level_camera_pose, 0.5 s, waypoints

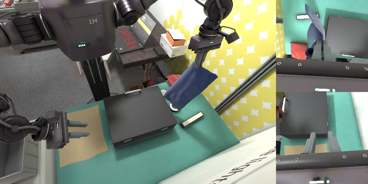R -174 509 178, 66 71 25, 36 0 -93, 28. L 273 381 417, 8 98 -19, -93 0 -36, 3. Base. Camera 848, 5 82 58, 100 -6 0
R457627294566571525536500407028 L568595354508598481407500464003 B500500500

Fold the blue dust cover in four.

R457626295 L568594354508598481407501464000
